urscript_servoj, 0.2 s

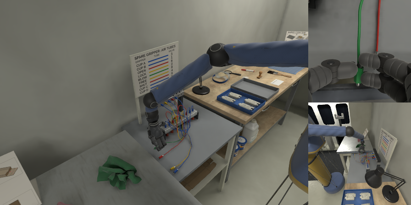R joints 84 -5 -122 61 -62 15 -14, 798 141 59, -12 1 -99, -99 11 12, 2, tips 0 -15 158, 15 8 161, -15 13 160. Torso joints 942. Base. Camera 176 684 941, 63 -55 -54, -69 -72 -7
servoj([1.4661, -0.0798, -2.1236, 1.0682, -1.0795, 0.2666, -0.2465])
rq_move(251)
set_thumb([0.000, -0.015, 0.158])
set_index([0.015, 0.008, 0.161])
set_middle([-0.015, 0.013, 0.160])
set_torso([0.942])
set_base([0.000, 0.000, 0.0000])

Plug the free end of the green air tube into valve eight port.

servoj([1.4809, -0.0617, -2.0990, 1.0959, -1.0960, 0.2554, -0.1969])
rq_move(255)
set_thumb([0.000, -0.007, 0.154])
set_index([0.015, 0.000, 0.156])
set_middle([-0.015, 0.006, 0.157])
set_base([0.000, 0.000, -0.0001])
